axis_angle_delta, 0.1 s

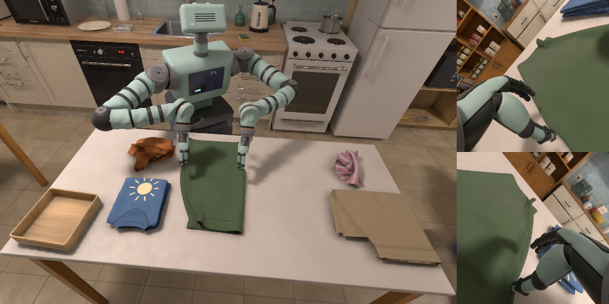R 421 -239 897, -1 0 -100, 86 -51 -1, 64, tips 13 1 105, 17 78 106, 4 77 105. L 542 -43 896, 0 -1 -100, -82 58 -1, 64, tips 13 -1 105, 18 -78 105, 4 -78 105. Base. Camera 1108 -432 1610, -62 36 -70, 48 88 2

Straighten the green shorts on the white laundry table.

right position: -0.2 0.4 -0.4; rotation: -0.06 -0.08 -1.00 2.4; gripper: 6.4; thumb: 0.0 0.0 0.0; index: 0.0 0.0 0.0; middle: 0.0 0.0 0.0
left position: 0.3 0.3 -0.3; rotation: 0.26 0.12 0.96 2.1; gripper: 6.4; thumb: 0.0 0.0 0.0; index: 0.0 0.0 0.0; middle: 0.0 0.1 0.0
